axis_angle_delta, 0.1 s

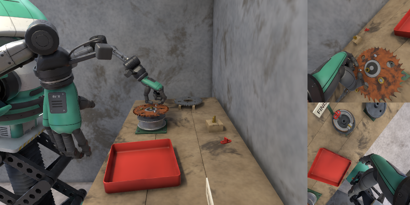R 451 -336 1045, 1 74 -67, -1 -67 -74, 96, tips 15 -12 123, 21 106 124, 4 106 125, -13 107 122, -28 104 102. L 565 170 916, 0 1 -100, -98 19 0, 11, tips 17 -29 107, 17 -66 108, 6 -44 74, -10 -40 66, -21 -39 59. Base. Camera 654 -775 1249, -10 94 -32, 99 8 -7

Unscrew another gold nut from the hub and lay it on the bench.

right position: 0.0 0.0 0.0; rotation: 0.25 -0.97 0.06 0.1; thumb: 0.0 0.0 0.0; index: 0.0 0.0 0.0; ring: 0.0 0.0 0.0; little: 0.0 0.0 0.0
left position: 0.1 0.1 0.0; rotation: -0.02 0.00 -1.00 21.5; gripper: 1.1; thumb: 0.0 0.1 0.0; index: 0.0 0.0 0.0; middle: 0.0 0.0 0.0; ring: 0.0 0.0 0.0; little: 0.0 0.0 0.0
base: 0.0 0.0 0.0
